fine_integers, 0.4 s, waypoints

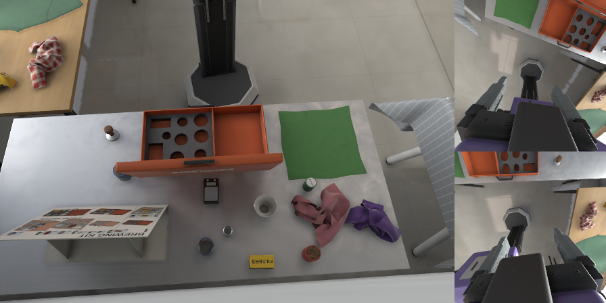R 374 -316 564, 0 0 -100, 0 -100 0, 94. L 479 95 614, 0 0 -100, 0 -100 0, 94. Base. Camera 1259 -206 1111, -39 7 -92, 21 98 -1
37372,-31554,56363,-31409,-20,-39,9400,47918,9483,61427,31414,-4,26,9400,0,0,0

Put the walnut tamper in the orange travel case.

37403,-31610,56358,-31407,-17,-28,9400,47995,9464,61420,31419,-10,15,9400,6191,-196,-705
